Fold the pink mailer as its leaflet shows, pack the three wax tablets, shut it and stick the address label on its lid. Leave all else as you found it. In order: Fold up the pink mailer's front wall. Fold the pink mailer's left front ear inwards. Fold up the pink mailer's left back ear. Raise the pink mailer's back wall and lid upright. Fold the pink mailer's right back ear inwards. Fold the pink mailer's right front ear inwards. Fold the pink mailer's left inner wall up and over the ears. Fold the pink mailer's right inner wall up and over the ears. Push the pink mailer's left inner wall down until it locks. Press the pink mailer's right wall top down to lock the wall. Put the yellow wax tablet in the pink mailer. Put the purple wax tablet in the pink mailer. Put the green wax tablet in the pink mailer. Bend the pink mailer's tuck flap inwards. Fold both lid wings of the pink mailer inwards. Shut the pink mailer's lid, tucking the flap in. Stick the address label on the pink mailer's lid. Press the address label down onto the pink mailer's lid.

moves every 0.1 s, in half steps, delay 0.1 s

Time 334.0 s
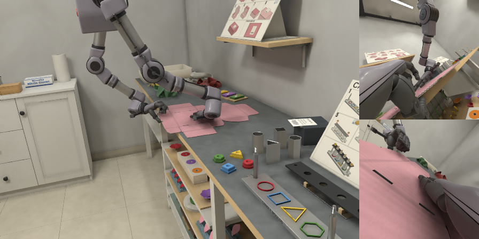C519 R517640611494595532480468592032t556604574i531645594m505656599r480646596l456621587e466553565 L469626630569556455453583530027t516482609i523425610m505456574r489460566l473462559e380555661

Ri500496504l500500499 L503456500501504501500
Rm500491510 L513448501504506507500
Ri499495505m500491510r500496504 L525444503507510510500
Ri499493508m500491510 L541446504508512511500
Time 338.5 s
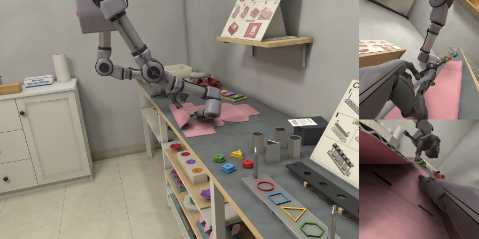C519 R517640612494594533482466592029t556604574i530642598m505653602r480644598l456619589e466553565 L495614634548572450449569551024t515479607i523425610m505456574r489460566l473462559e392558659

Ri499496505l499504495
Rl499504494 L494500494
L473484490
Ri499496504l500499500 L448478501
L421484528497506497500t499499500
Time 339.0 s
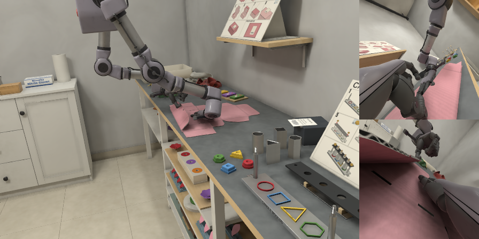C519 R517640612494594533481466592029t556604574i530643597m505654602r480645598l456621587e466553565 L492611634549571450450570551023t513479607i523425610m505456574r489460566l473462559e386557659

Rl500499501 L411500552499506499500t501499500
Rl499503496 L418514565
Rl499504495 L439518569t502503501
Rl499504494 L466514571t502505501
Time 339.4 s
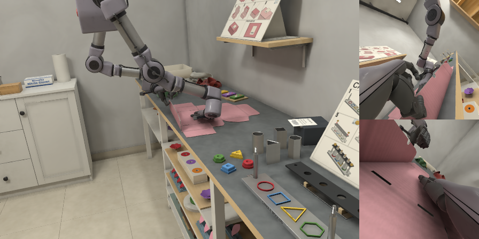C519 R517640612494594533481467592029t556604574i530643597m505654602r480644598l456619589e466553565 L477611643548571448452571552022t513478607i523425610m505456574r489460566l473462559e376553671

Rl499503495 L496508558500502500500
Rl500499500 L521504538500504500500
Rm500488511 L537500517501510501500
Rl500499501 L544496504503518503500
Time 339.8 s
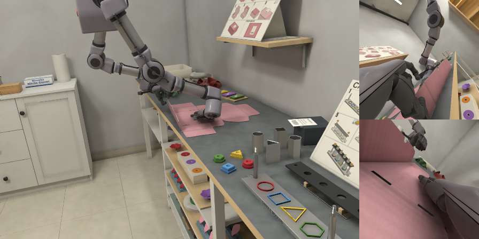C519 R517640612494594533482466592029t556604574i530643597m505654602r480645598l456620588e466553565 L475613655548571448453571552027t515482608i523425610m505456574r489460566l473462559e377551684

Rl499503495 L545494494503524503500
Rr500499501 L548492483503528503500
Rl499504494 L544494470504528501500
Rl499503496 L537494460504528501500
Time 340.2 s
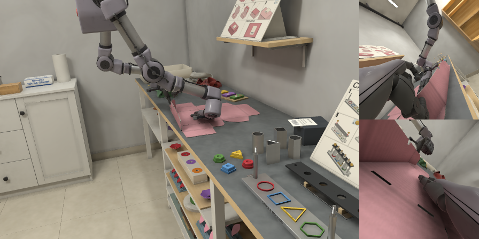C519 R517640612494594533481467592029t556604574i530643597m505653602r480644598l456620589e466553565 L484611654538572442461569561027t516483608i523425610m505456574r489460566l473462559e390555683

L525494452503528503500
Rm500488512l500499501 L513494445503528503500
L499498442501524501500
Ri499497504l500502497 L486500443500518500500t499499500
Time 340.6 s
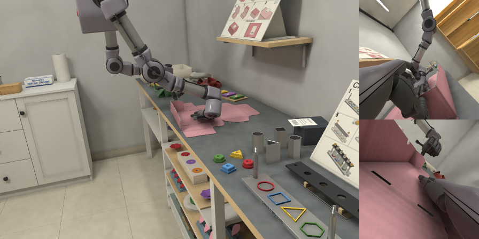C519 R517640612494594533481467592029t556604574i530643597m505653602r480644598l456620588e466553565 L490610644524574437473567569027t516483608i523425610m505456574r489460566l473462559e403559675

L479502448500512500500
Rl499504495 L470506453
Rm500488512l499503496 L465510462
Ri499496504r500499501 L462514467t501499500
